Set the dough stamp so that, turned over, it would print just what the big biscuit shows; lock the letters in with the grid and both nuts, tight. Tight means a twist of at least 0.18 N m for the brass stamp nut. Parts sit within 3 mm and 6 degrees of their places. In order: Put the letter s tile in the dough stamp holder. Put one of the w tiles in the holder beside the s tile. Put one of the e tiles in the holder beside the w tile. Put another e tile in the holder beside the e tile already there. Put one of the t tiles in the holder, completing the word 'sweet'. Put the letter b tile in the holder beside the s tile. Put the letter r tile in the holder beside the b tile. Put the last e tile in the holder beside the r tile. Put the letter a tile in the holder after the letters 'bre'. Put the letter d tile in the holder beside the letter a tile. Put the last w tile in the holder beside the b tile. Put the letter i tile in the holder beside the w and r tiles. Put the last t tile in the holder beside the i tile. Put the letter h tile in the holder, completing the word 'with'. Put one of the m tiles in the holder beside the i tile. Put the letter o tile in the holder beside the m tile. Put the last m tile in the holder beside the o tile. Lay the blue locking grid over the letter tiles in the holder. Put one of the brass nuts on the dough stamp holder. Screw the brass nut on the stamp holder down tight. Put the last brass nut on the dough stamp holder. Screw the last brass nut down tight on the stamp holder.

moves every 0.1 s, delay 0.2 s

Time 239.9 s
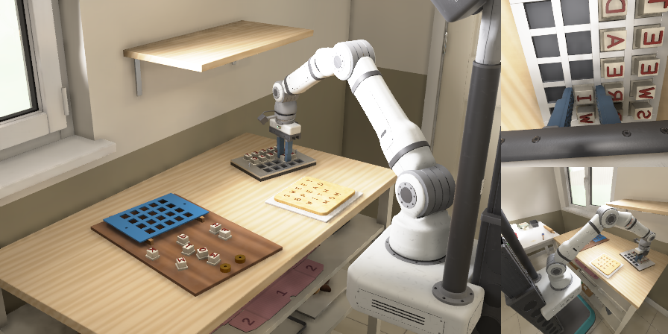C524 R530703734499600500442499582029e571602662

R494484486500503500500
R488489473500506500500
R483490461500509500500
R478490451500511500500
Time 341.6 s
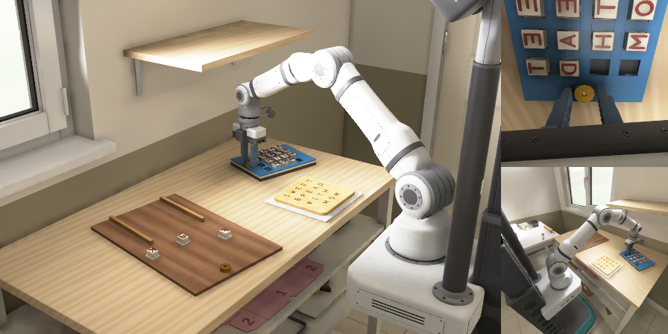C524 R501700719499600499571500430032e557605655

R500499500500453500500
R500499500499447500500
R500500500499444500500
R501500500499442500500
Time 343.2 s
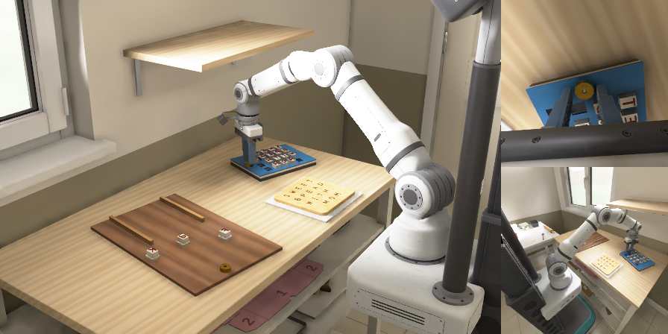C524 R501699719501600501440499580032e556604654

R500504500500472500500
R500508500500479501500
R500507499500488500500
R501503500500495500500
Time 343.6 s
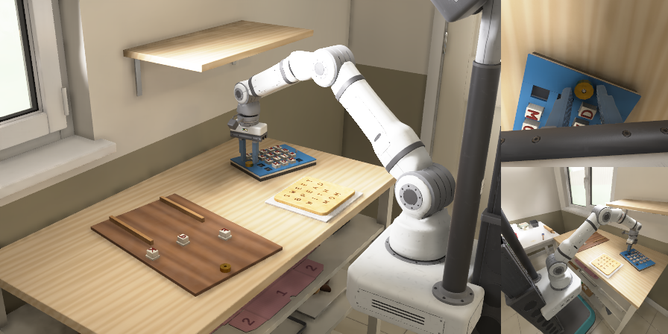C524 R501700719500600502408500540032e556604654

hold
hold
R500500501500501500468
hold
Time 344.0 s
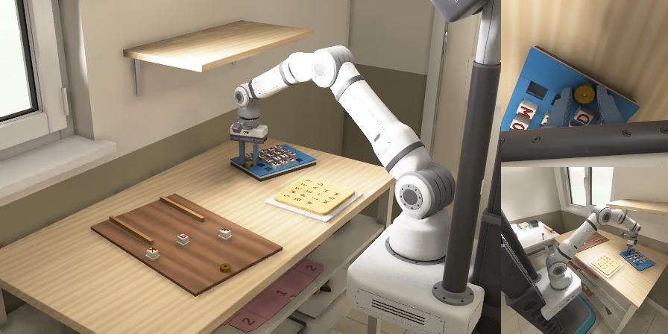C524 R501701719500600501406500533032e556605654

hold
hold
R500500500500502500500
R500500500500510500500
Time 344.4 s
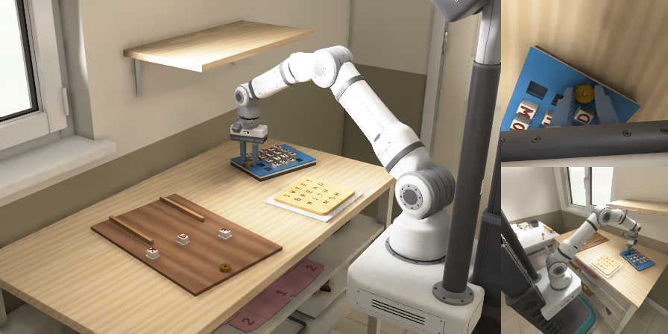C524 R501701719500600501406500534026e556605654

R500500500500522500500
R500500500500537500500
R500500500501548500500
R500499500501553500500
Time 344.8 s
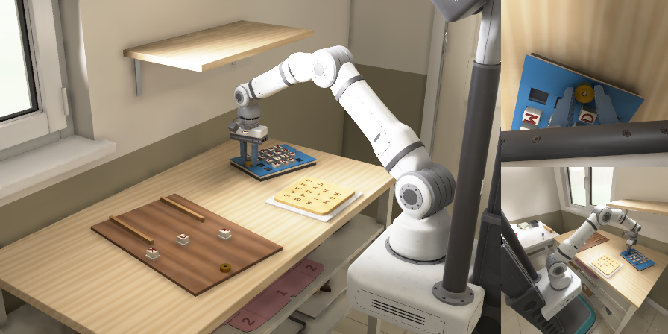C524 R501701719500600501419500559026e556605655

R500499500501554500500
R500499500501555500500
R500499500501555500500
R500499500501555500500
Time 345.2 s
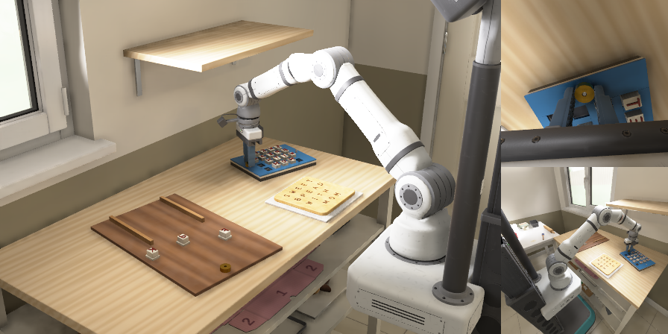C524 R501701719501600500482500598026e556605655

R500499500501554500500
R500499500501554499500
R500499500501555499500
R500499500501555499500
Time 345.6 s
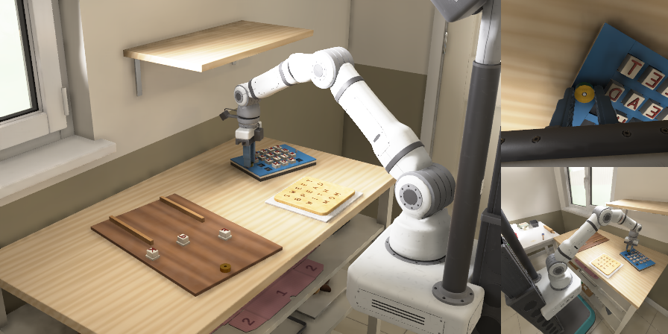C524 R501701719501600499555500584026e556606655

R500499501501555499500
R500499501501554499500
R500499501501555499500
R500499501501555499500
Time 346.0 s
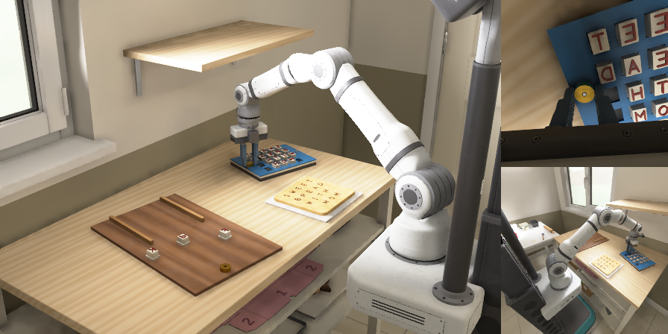C524 R501701719500600498598500522026e556606655

R500499501501555499500
R500499501501554499500
R500499501501552499500
R500499501500543499500
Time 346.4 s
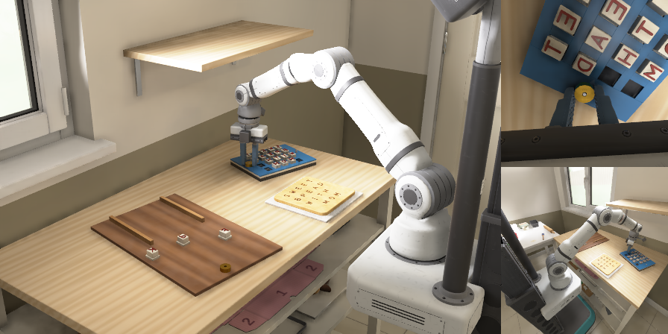C524 R501701719499600498585500448026e556605655

R500499500500532499500
R500499500500520500500
R500499500500512500500
R500499500500509500500
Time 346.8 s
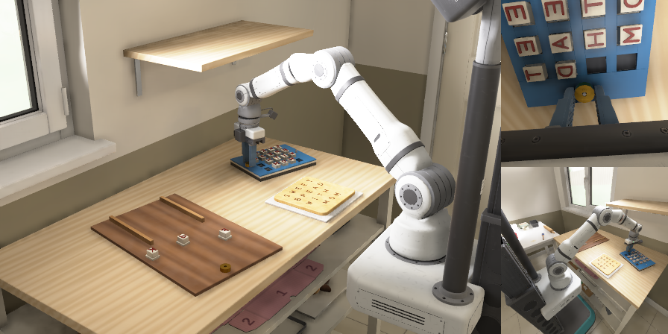C524 R501701719499600499551499414026e556605655

R500499500500508500500
R500500500500498500500
hold
hold
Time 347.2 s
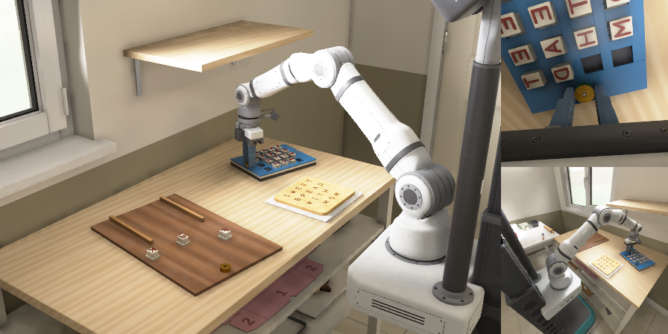C524 R501701719499600499545499411026e556605655

hold
hold
R500500500500503500500
R500500500500507500500
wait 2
